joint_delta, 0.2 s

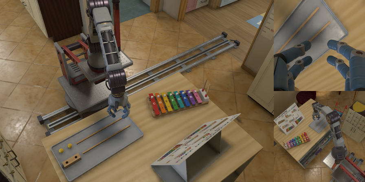R joints 18 26 92 1 62 -68, 852 -172 187, 1 1 -100, 65 76 1, 31, tips 18 -23 146, 18 24 147, -18 23 146, -18 -23 146. Torso joints 333. Base. Camera 1509 -539 1204, -54 39 -75, 56 83 2

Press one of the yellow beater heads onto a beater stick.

R561515475495511391501t500500500i500500499m500500500r500500500
